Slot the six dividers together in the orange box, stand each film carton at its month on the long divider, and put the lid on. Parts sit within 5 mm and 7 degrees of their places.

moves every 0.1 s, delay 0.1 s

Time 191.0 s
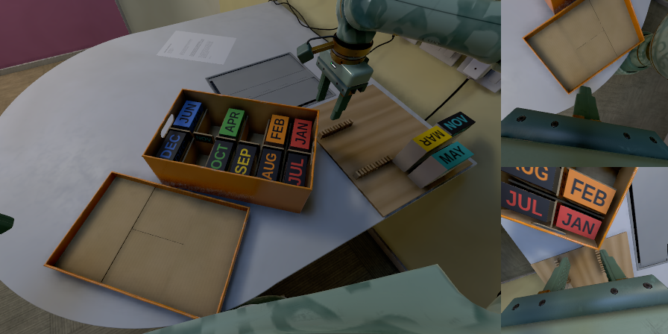C557 R542592352501600500473500596056e598537307 L402581277525597497545486412000e357533214 E489557

R519500501500519500500
R519500501500519500500
R520500500500519500500
R520500500500519500500
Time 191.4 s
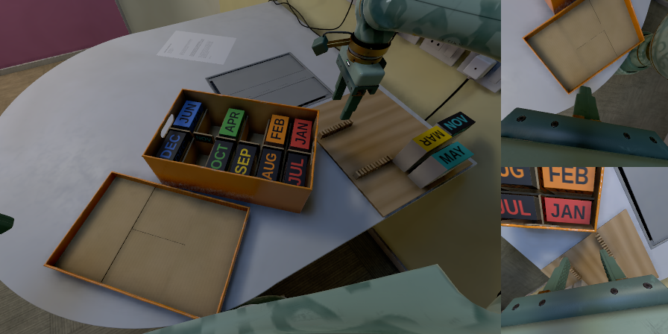C557 R549592353501600500498500600056e602536305 L402581277525597497545486412000e357533214 E489557

R519500500500519500500
R519500501500519500500
R518500501500519500500
R519500500500519500500
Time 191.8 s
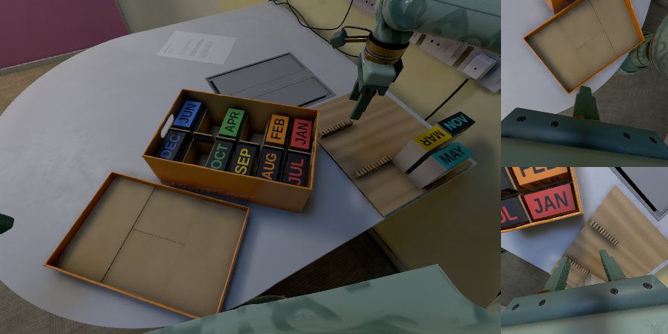C557 R558593353501600500529500596056e607535300 L402581277525597497545486412000e357533214 E489557

R519500500500519500500
R519500501500519500500
R519500501500519500500
R519501500500519500500
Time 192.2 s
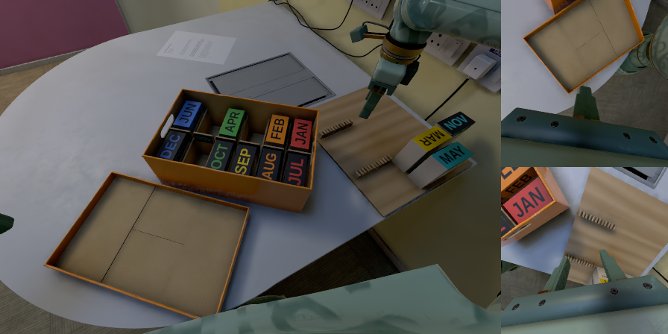C557 R566593354501600499555500584056e611535297 L402581277525597497545486412000e357533214 E489557

R519501500500519500500
R518500501500518500500
R511499500500511500500
R504500500500504500500
